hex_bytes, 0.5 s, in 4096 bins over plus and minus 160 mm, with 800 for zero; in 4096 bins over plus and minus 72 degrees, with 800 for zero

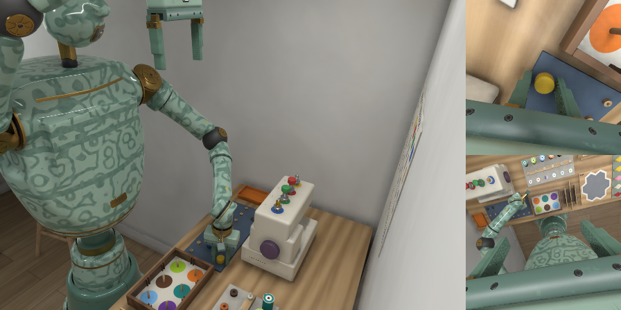R -101 135 669, 5 100 -3, -50 0 -87, 110. L -5 827 808, 0 100 -1, -97 0 24, 35. Base. Camera 847, 2 46 89, 100 -4 0

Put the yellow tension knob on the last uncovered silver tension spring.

8008008008008008000007FF8007E9805809800D3F800800800
